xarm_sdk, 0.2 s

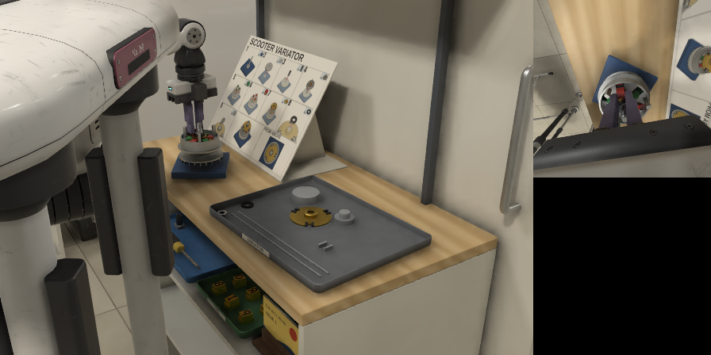R 789 -98 104, 0 -1 -100, 65 -76 1, 13. Base. Camera -541 -380 558, 91 8 -40, 8 -100 -1
arm.set_servo_cartesian([789.4, -97.8, 103.6, 179.3, 0.3, 40.7])
arm.set_gripper_position(99)
base.move(0.0, 0.0, 0.0)

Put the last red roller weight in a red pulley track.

arm.set_servo_cartesian([789.4, -97.8, 98.5, 179.3, 0.3, 40.6])
arm.set_gripper_position(53)
